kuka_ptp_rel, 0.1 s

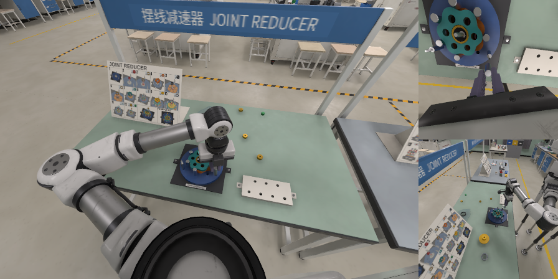R joints -55 86 84 138 88 97 96, 551 -80 917, 0 0 -100, 0 -100 0, 15. Torso joints 635. Base. Head -9 49. Camera 248 -11 1424, 65 -10 -75, -15 -99 0

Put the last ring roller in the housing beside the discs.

PTP_REL {A1 -0.59, A2 -0.15, A3 0.44, A4 -1.12, A5 0.54, A6 -0.16, A7 1.74}
GRIP(0.0)
